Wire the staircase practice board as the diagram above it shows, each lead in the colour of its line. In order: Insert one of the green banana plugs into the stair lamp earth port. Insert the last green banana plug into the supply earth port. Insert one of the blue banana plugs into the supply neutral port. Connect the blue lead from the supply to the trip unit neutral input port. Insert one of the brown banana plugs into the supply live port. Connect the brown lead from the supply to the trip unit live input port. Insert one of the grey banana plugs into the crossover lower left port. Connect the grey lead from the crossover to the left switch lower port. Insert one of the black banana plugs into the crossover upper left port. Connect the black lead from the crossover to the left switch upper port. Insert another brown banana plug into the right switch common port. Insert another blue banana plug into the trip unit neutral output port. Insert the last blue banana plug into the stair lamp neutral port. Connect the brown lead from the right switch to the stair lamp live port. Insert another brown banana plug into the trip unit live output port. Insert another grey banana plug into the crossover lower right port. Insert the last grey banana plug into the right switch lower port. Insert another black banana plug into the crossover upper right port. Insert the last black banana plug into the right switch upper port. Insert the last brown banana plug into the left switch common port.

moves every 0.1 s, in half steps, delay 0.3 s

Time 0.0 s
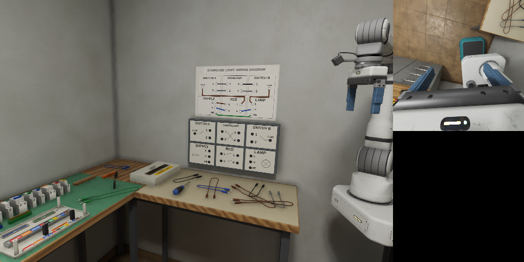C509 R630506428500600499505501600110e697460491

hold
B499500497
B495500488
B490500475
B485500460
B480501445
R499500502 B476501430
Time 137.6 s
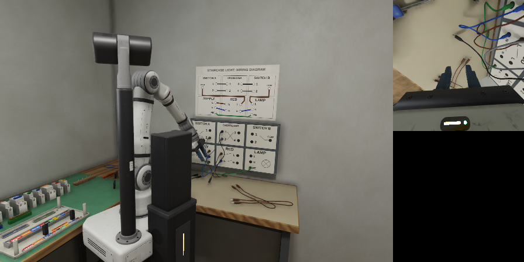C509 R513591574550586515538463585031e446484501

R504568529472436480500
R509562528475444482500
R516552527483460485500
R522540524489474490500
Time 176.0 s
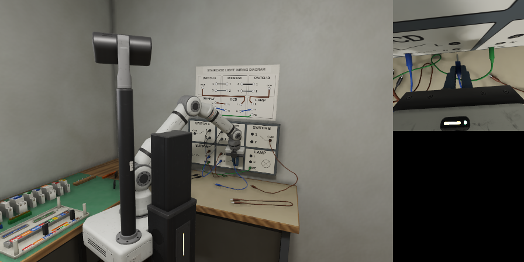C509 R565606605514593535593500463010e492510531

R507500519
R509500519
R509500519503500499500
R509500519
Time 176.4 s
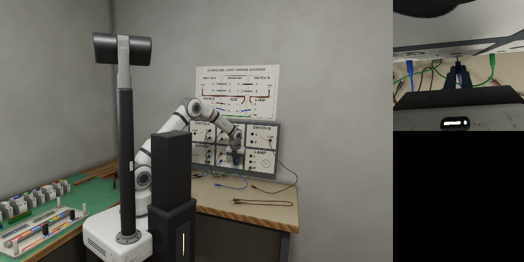C509 R566606609514593535593500463010e493512533

R510500522
R509500519
hold
R509500519503500497500
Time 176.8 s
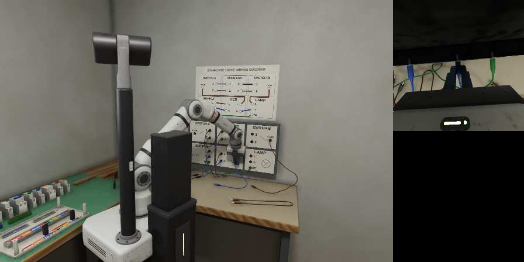C509 R567606611513593535593500464010e494514535

hold
hold
R505500509
R502500501506500496512
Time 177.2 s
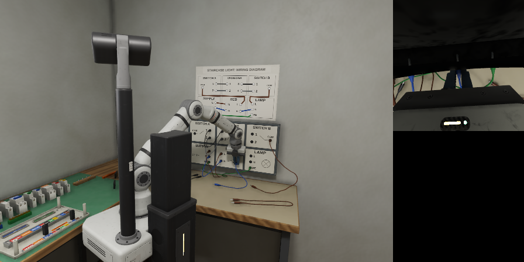C509 R567606611513593533593500464010e495515536

R501500498
hold
R498500499
R498500499500500500500
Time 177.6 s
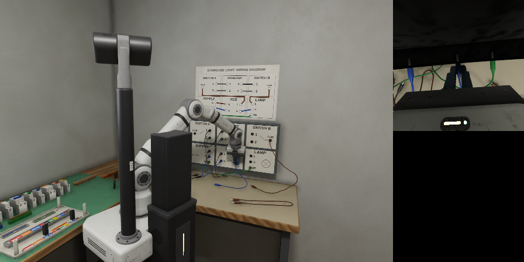C509 R567606611514593535593500464014e494514535

hold
R500500500
hold
hold
R499492497500500500509
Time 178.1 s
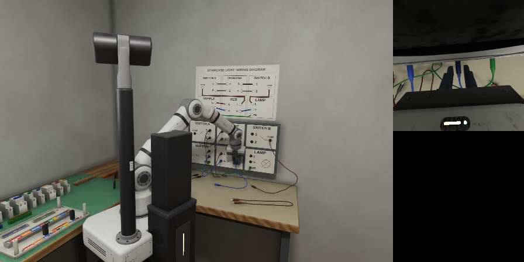C509 R567606611514592536593500464022e494514535

R495482491500498500500
R486466483497488501500
R476454476494476499500
R466446469491458500500
R455446464488442501500
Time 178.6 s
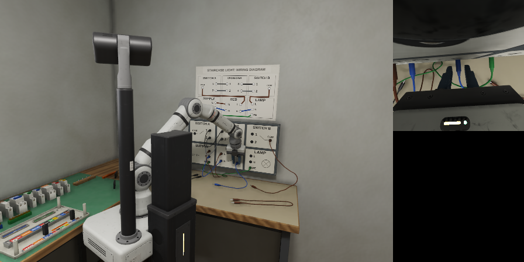C509 R566604609513593536594500465031e493513534

R448460460489430504500
R443480461491424505500
R443506461496422505500
R443530461499422506500
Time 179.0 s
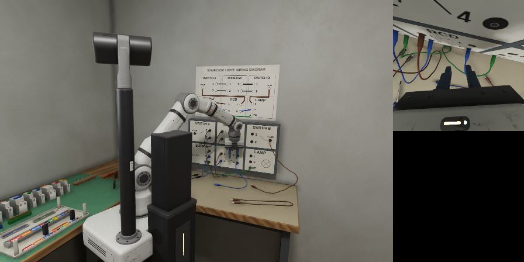C509 R558592602501595532600498500031e489507529

R445554461505422509500
R447576462508424510500
R452592465509432509500
R459596470509442509500
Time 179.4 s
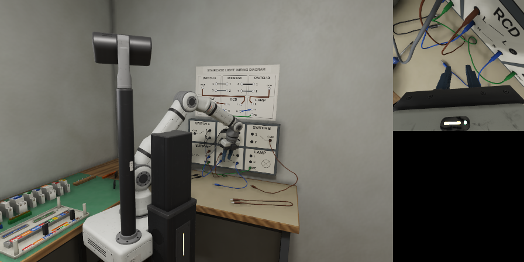C509 R545595594481595524583502556031e488505526

R468586479507458508500
R480570486506474505500
R492544494504488502500
R497524497
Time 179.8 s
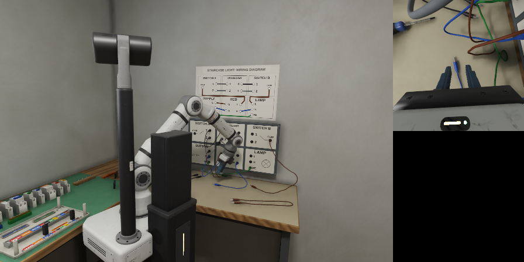C509 R536615586464592518548502588031e493510529

R500510500
hold
hold
hold
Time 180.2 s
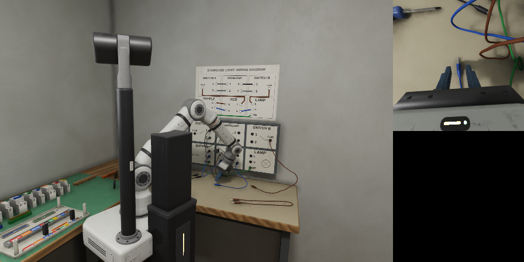C509 R534624585461591517540500592031e497514531

R500504500
R500512500502500501500
R500520500502498501500
R500524500
R500524500
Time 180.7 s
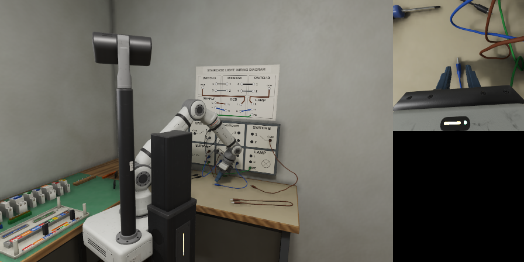C509 R534625585462591517540500592031e497514531

R500524500499500502500
R500518500
R500510500
R500504500
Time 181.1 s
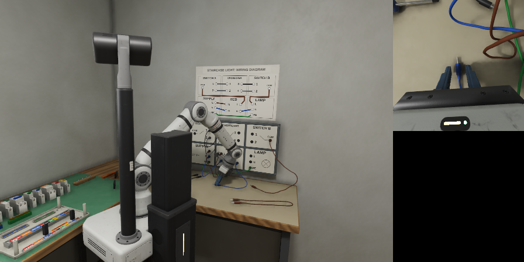C509 R534630585461591517539500592031e499517532

R500502500
R500502500500500500469
hold
hold
hold
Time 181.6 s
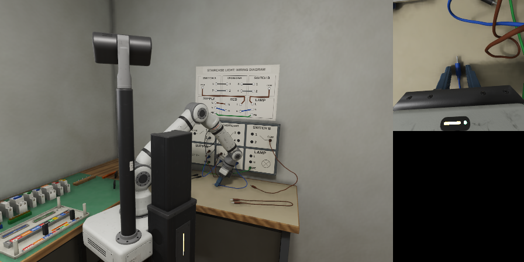C509 R534632585460590517539500592031e500518533

hold
hold
hold
hold
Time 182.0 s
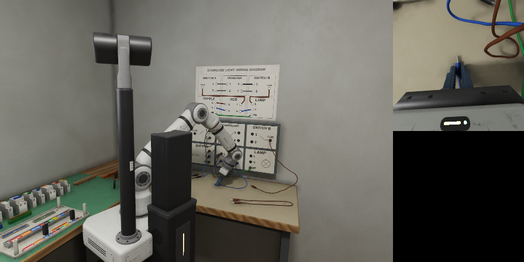C509 R534632585461590517539500592011e500518533

R498494499
R500484500
R511466501501502498500
R523452502499508497500
R547442504495518497500
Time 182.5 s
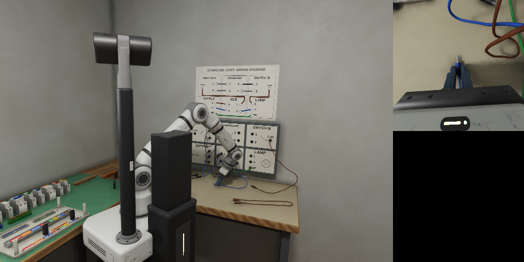C509 R534631585460590517539500592010e500518533

R570440506494528495500
R584444508493542492500
R589450508491556491500
R584456508493568492500
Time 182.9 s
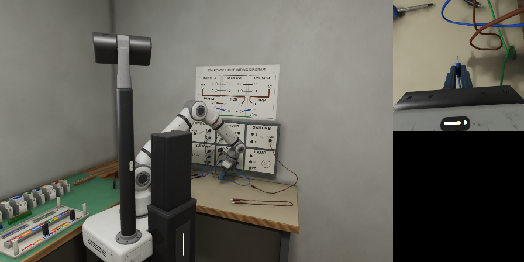C509 R542621586464591518548501588010e499515531

R578462508495574491500
R567464507500578491500
R561468506503578493500
R558470507506578496500
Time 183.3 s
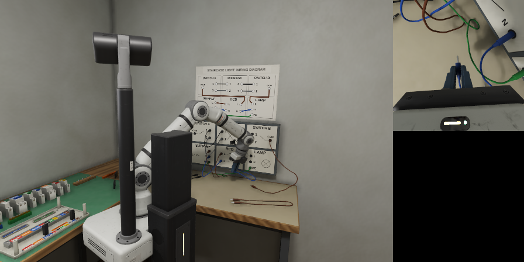C509 R560610588479594526581502558010e501515527

R554474507510578498500
R549478514514568498500
R544484520513556500500
R537494526511538501500
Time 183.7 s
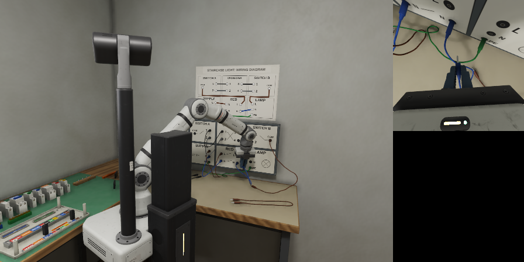C509 R574603589501594534600498502010e500513525

R526502530506522501500
R515502525503510499500
R508504517
R503502508
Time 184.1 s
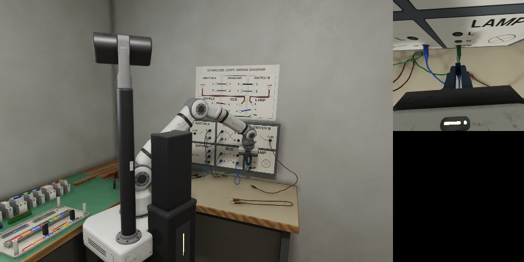C509 R583601594515591540594500466010e500513525

hold
hold
hold
hold
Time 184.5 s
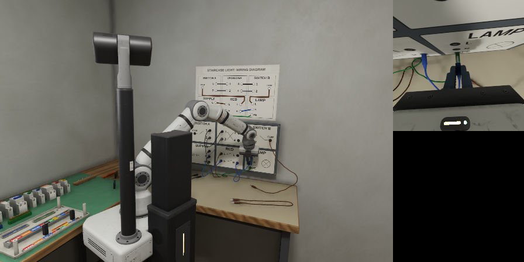C509 R584601597516590540593500464010e501515527

R502500505
R504500511
R505502513502502501500
R506502516
R507500519
R507500519
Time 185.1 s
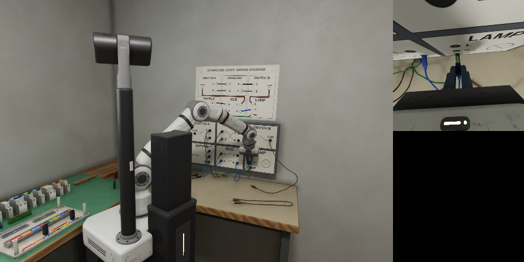C509 R585601598516590540593500464010e501516528

R507500519
R509500519
R510500522501500498500
R511500523
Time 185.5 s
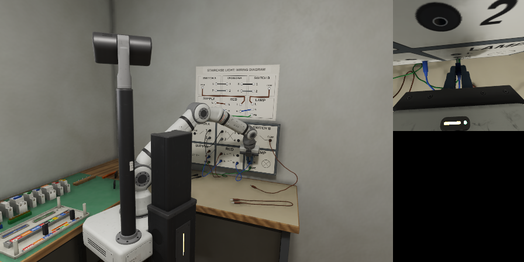C509 R586601601516590540593500463011e503518530

R512500527
R511500525
R510500522
hold
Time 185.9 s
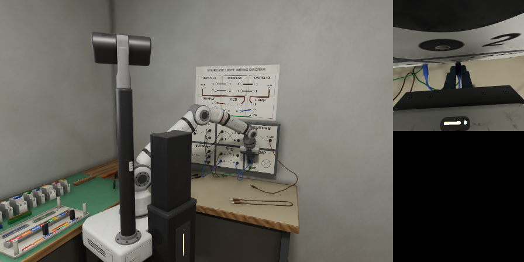C509 R587601604515591539593500463010e504521532

hold
R507500510
R502500501506502496512
R501500498
hold
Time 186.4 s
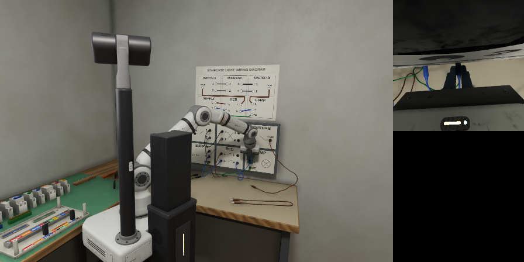C509 R587601604515591539593501464010e505522532

hold
R498500499500500500500
hold
hold
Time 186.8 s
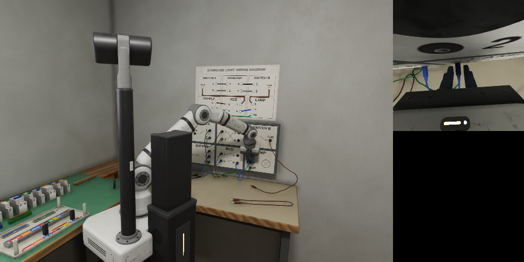C509 R587601604516590540593500463022e504520531

hold
R499492497500500500509
R497484492500498500500
R492468479501494503500
R487458467503486503500
R483464450501474503500
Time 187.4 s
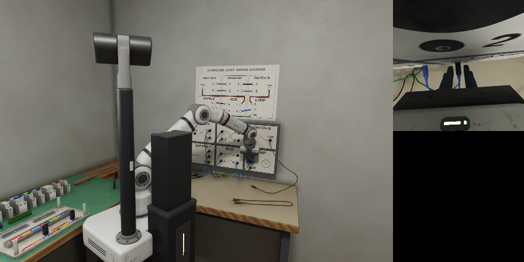C509 R587601604516590540593500463025e503520531

R487478437496462498500
R496508428490450489500
R504536425487442481500
R510562436489438482500
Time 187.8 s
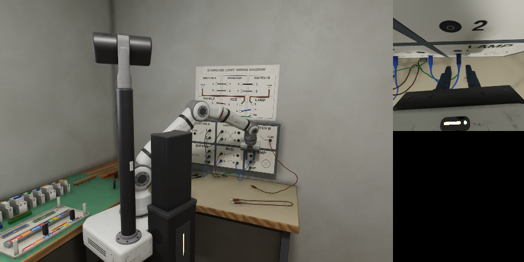C509 R584593596510590543596502474031e502515525

R515576454491438487500
R515586476495444496500
R513586495501452503500
R512574503503466503500
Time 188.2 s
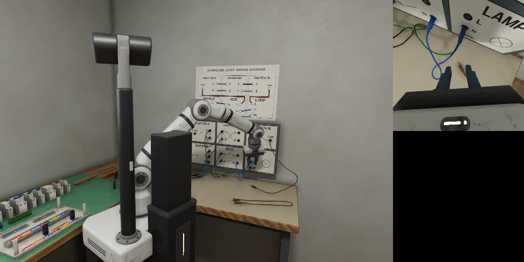C509 R585600581504592538598490515031e504514520

R509560504503480503500
R505538504
R503522503
R499508502
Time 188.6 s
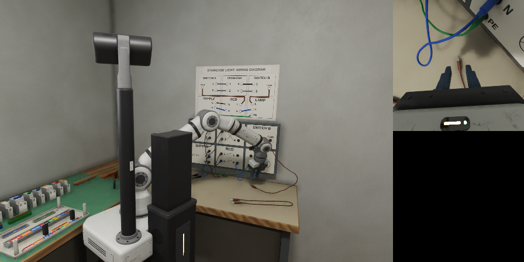C509 R588618578491593537587489549031e515527522

hold
hold
hold
R502508501
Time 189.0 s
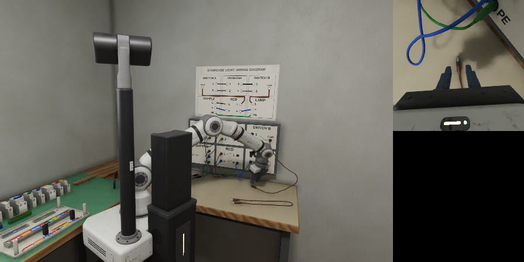C509 R589624579488592537585490552031e518532523

R502516501
R503526503502498501500
R503532503
R502530501
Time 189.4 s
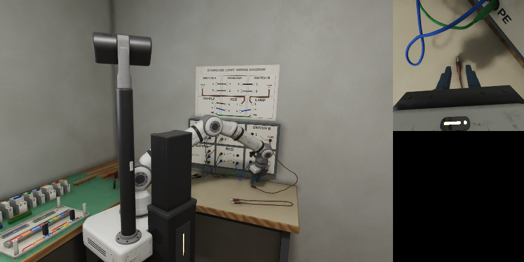C509 R589625579489592537585490552031e518532523

R502518501
R500508500
hold
hold
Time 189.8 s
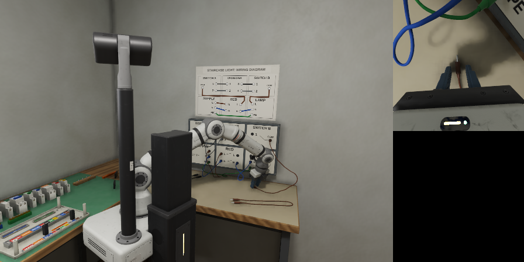C509 R589631580488592538585490552031e520536523

R500500500500500500469
hold
hold
hold
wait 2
